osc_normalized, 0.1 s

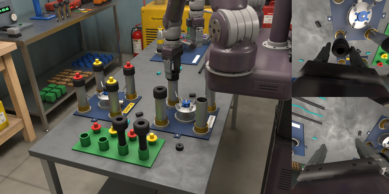R 287 -375 231, 0 0 -100, -49 87 0, 92. L 327 -127 169, 0 0 -100, 24 97 1, 60. Base. Camera -17 951 681, 36 -80 -48, -93 -37 -6

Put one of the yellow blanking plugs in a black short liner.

[0.000, 0.000, 0.000, 0.000, 0.000, 0.000, -0.95, 0.000, -0.001, 0.035, 0.000, 0.000, 0.000, -0.27, 0.000, 0.000, 0.000]
